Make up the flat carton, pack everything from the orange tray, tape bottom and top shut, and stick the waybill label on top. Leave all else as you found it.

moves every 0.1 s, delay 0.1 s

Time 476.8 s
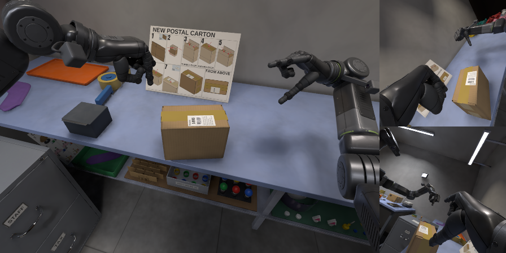C543 R561561355415548478450414506072t515488623i515606624m506544574r490540566l479539560e594582298 L478557350530593523426538444000t521456580i517452624m506456574r490460566l478461560e393559282 E494536

hold
hold
hold
hold
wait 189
done
